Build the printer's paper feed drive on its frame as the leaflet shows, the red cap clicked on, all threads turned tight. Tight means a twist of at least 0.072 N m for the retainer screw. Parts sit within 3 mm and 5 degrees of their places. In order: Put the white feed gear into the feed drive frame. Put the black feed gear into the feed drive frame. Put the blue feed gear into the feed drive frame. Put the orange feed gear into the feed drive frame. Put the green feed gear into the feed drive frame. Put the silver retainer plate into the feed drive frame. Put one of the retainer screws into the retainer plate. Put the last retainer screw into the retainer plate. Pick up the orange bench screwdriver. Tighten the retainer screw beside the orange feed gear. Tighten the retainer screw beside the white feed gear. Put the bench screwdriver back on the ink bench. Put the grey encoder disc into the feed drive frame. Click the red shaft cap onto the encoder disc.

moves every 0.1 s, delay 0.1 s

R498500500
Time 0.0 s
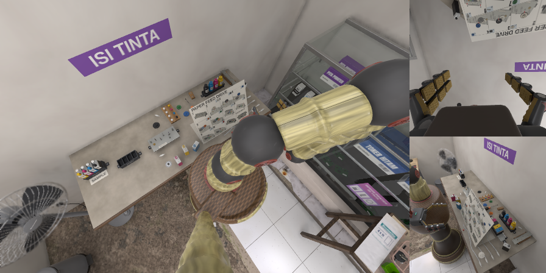C567 R573660364471507595404494471132e569553291

R498501500
R498505500e511512504
R498511500e510517503
R498516499e510523503
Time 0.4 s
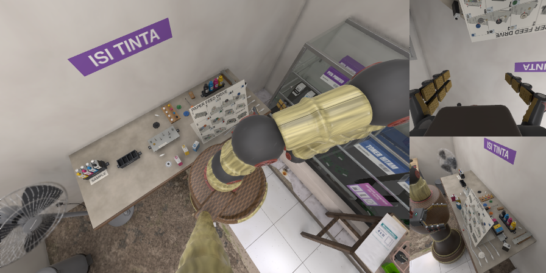C567 R574661364471507595404494471132e569554291

R498520499e511526503
R498524500e513530504
R498527500e514533505
R498526500e513532504
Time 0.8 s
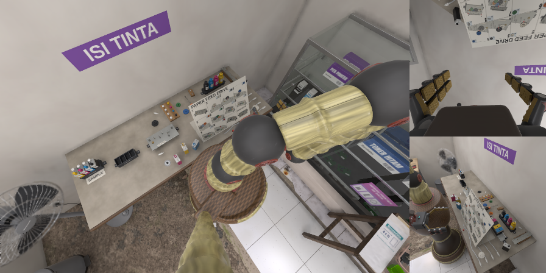C567 R574662364471507595404494471132e570554292

R498525500e512531504
R498523500e510529504
R498523500e510529503
R498521499e508527503
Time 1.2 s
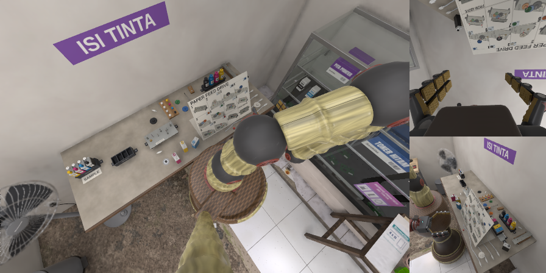C567 R574662364471507595404494471132e571555292

R498522499e509528503
R498522500e510529503
R498522500e510528504
R498520500e509527503
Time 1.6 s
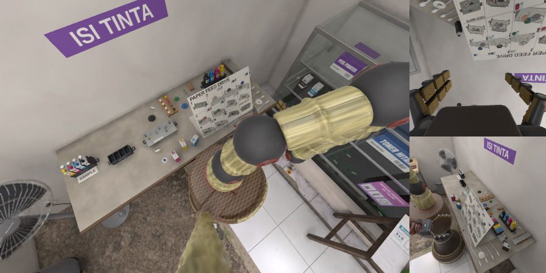C567 R574662364471506595404494471132e571555292

R498520500e509526503
R498521500e510527503
R498521500e510527503
R498521499e510527503
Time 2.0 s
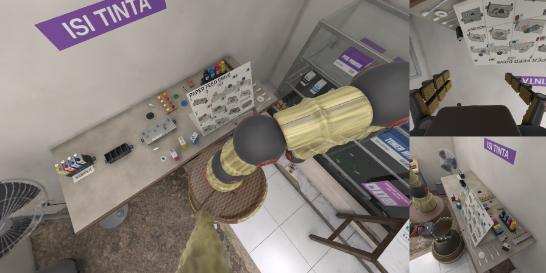C567 R574662364471507595404494471132e571555292

R498519499e509525503
R498518500e509524503
R498518500e509524503
R498519500e509525503
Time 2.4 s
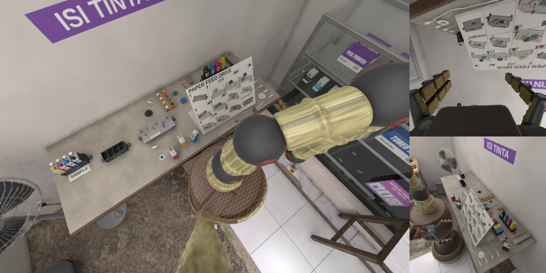C567 R574662364471507595404494471132e571555292

R499519500e509525503
R499519500e509525503
R498519500e509525503
R498518500e508524503
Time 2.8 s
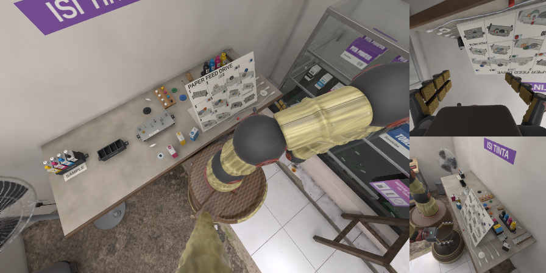C567 R574662364471507595404494471132e571555292

R498514500e505520502
R498509499e505516502
hold
hold
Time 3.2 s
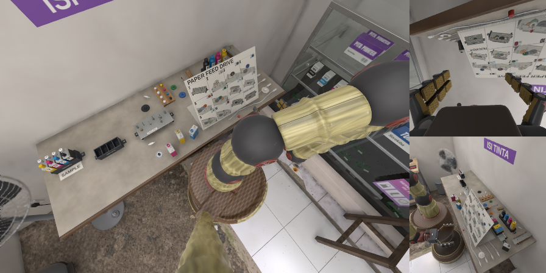C567 R574661364471507595404494471132e570554291

hold
hold
hold
R496496502500497497460
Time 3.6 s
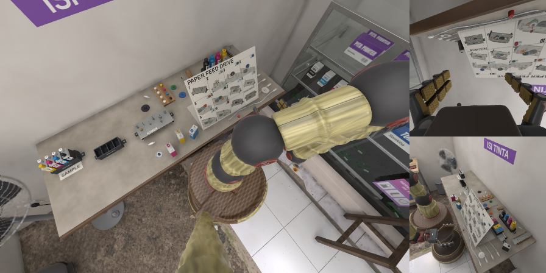C567 R574661364471507595404494471132e570554291

R493490503500493493460
R489482505500488489460
R487478506500485486500
R486475507500482484500
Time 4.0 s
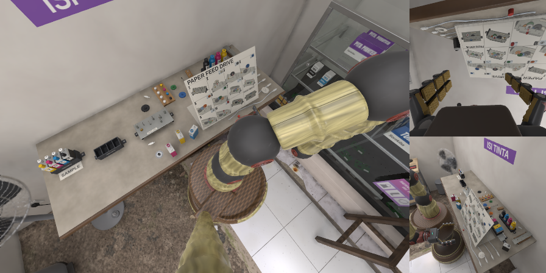C567 R571655366458511590410507458128e563548292

R486474507501481483460
R487474507502480483460
R488476506502479483460
R490479505502479483460
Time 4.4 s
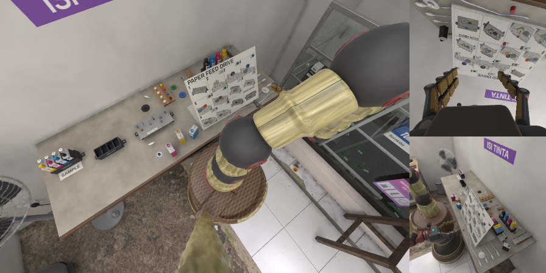C567 R566644369439523576429527435094e552540294

R492481504502479482460
R494484504502480482460
R496487504503480483460
R498491505503479483460
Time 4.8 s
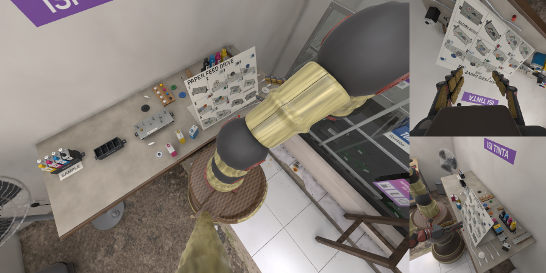C567 R564638370428536559456542421073e546537294

R501494506503479483462
R503497507504479483500
R504501507504479483500
R506504507504478483500
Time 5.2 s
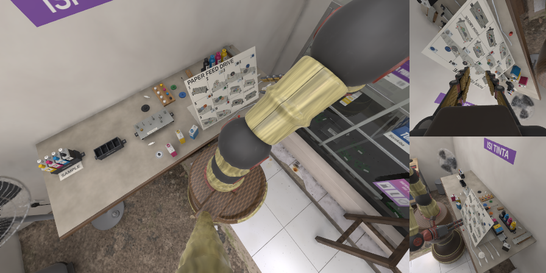C567 R565636373424554536498553416032e544536299

R508507509505478483500
R510511511505479483500
R512513513505479483500
R513516514505478483500
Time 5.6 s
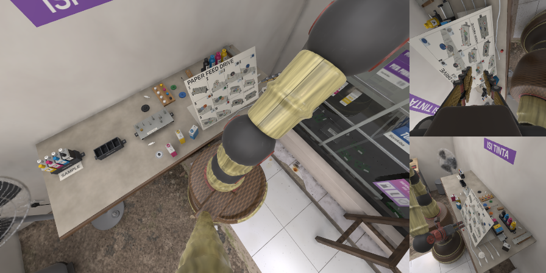C567 R570640377431570518536555425030e546537305

R514518516505478483500
R515521519505478483500
R516522522506478483500
R517525524506478483500
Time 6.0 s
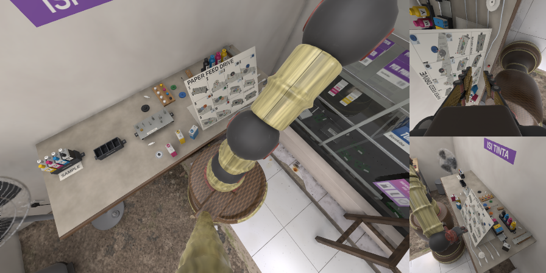C567 R577648385445584503569547446030e547540313

R517526526506478482500
R517526529506478482500
R517526532506478483500
R516526534505478483500
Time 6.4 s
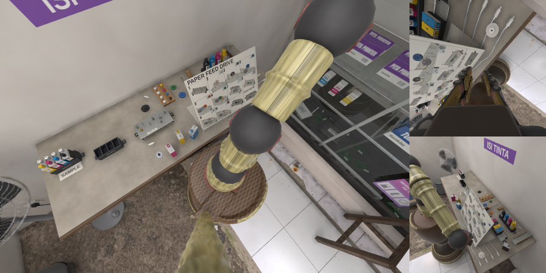C567 R585659396467594497592531475030e548545323

R515526536505479483500
R513524537506479483500
R512524537506480483500
R509529531505483486500
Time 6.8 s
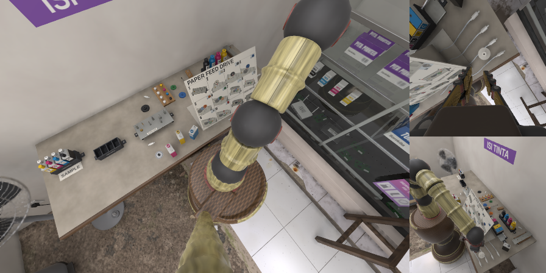C567 R591669411490599497599510506030e546550332

R506534522504488490500
R503536511503494494500
R500532504502498497500
R498525500
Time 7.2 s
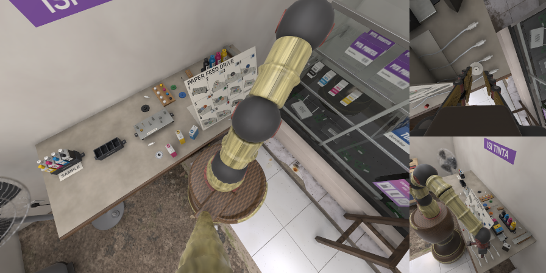C567 R594682418500600500598500518030e547556338

R498517499
R498509498
R498503499500500500500
hold
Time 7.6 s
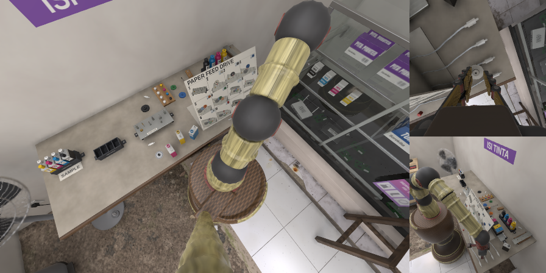C567 R593687417500600500598500518030e548558340

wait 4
R497499500
hold
hold
hold
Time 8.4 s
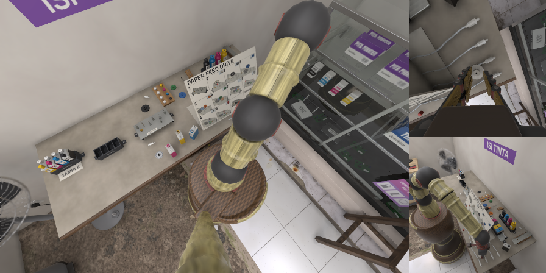C567 R593687418500600500598500518030e548558340

R497507498
R495513497
R495515497
R497511499
R498507499
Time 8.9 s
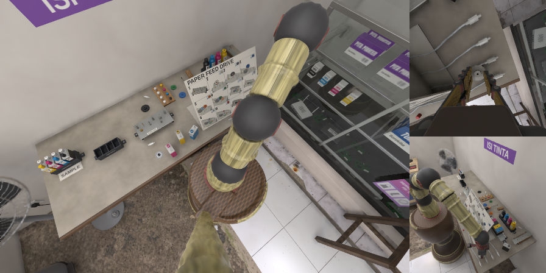C567 R592691417500600500598500518030e548559341

hold
hold
R498501499500501500470
hold
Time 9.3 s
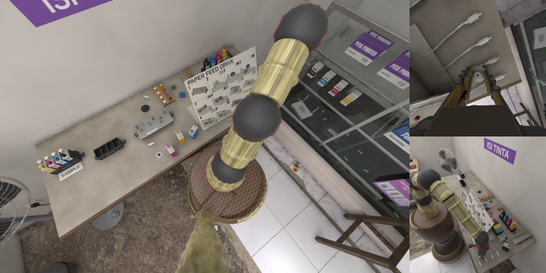C567 R592692417500600500598500518030e549560341

hold
hold
hold
hold
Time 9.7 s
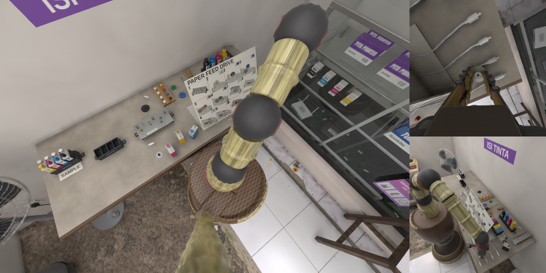C567 R592692417500600500598500517024e549560341

hold
hold
hold
hold
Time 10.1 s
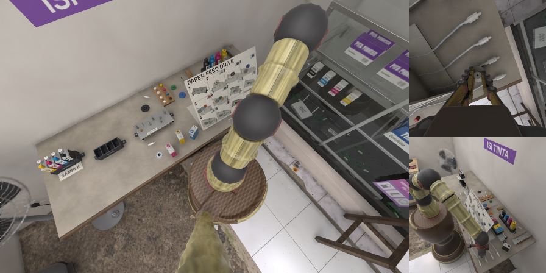C567 R592692417500600500598500517017e549560341

hold
hold
R498489500
R498476500500499499500
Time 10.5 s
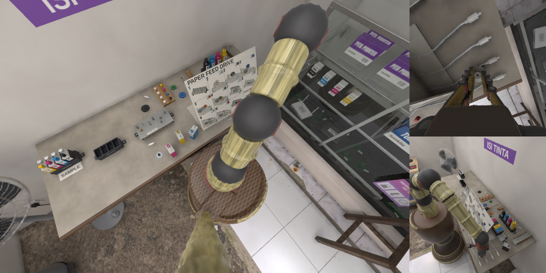C567 R592692416500600500598500517017e548559340

R495460500504499497500
R491452498509499494500
R487443497516498491500
R484440496519497489500
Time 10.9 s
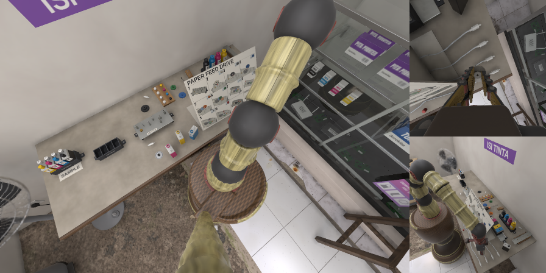C567 R589673416507599513598490519017e540547327

R482438496521497488500
R481436497520497489500
R480434496516497491500
R480431495510497494500
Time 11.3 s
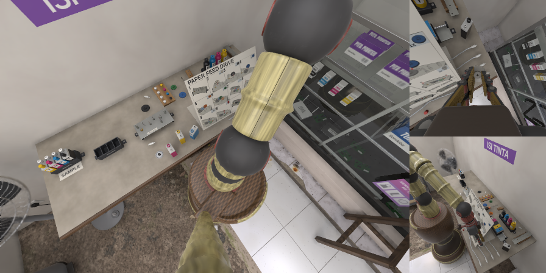C567 R583647414521589540594470517017e526534302

R479429495504497497500
R476430494500496499500
R467437491498494500500
R456447487498491500500
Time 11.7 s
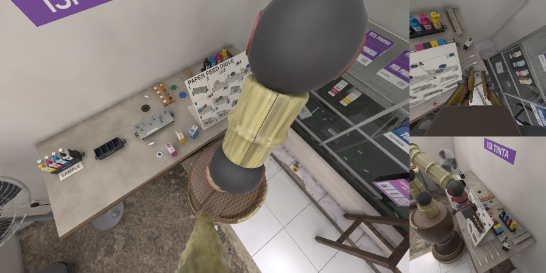C567 R574619411521587545592467521017e517529285

R442466482498488501500
R432485478498485501500
R427499476497484501500
R426501476497484501500
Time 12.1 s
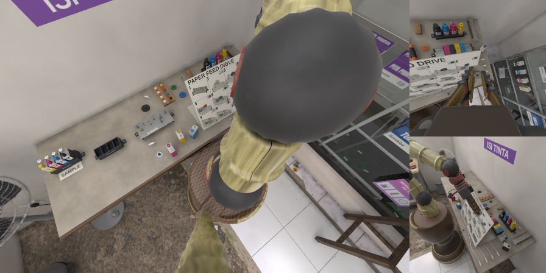C567 R550609402513587547586466538017e512528269

R498501500500500500500
R527501510
hold
hold
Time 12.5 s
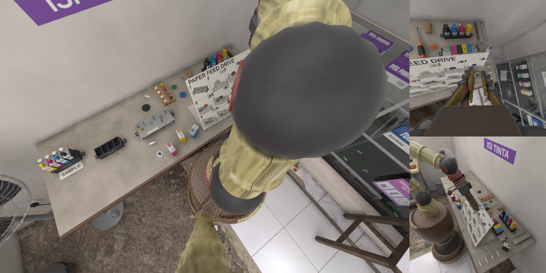C567 R550610403512588547586467539017e512528270

hold
R493499499
R488501508500498500500
R481503518499496500500
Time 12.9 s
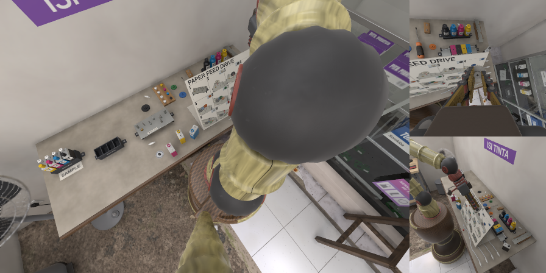C567 R549609403513587547586466539017e512528270

R469503528499493499500
R458502534500491499500
R450501539501489500500
R445502540500488500500
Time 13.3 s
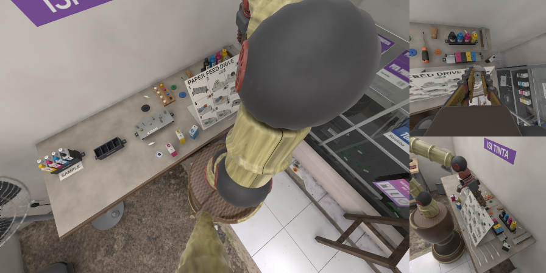C567 R534609416509587548580465549017e514528280

R440506535500487500500
R436511527501486500500
R434516513501486501500
R433519501501486501500
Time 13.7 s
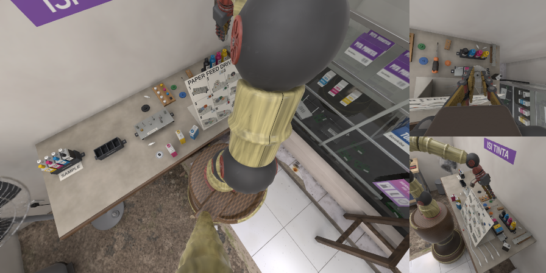C567 R510613426501587549570465562017e513529290

R433522494501486501500
R433524491500487501500
R433525491500487501500
R433526490500487500500
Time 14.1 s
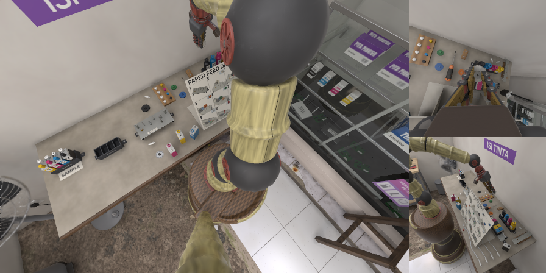C567 R484622424492587549558464573017e511530293

R435527486499486500500
R437526480499486500500
R440526472498486500500
R444527465497486499500
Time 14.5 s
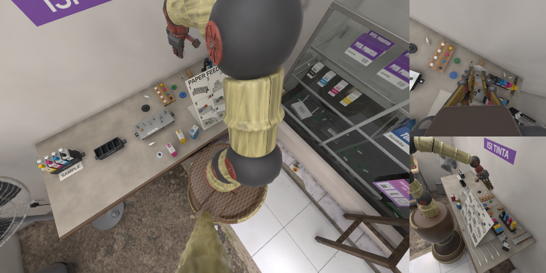C567 R459632416484587546542464583017e506532296

R449528458496486499500
R453527454496487498500
R456527451495487498500
R457527450494487498500
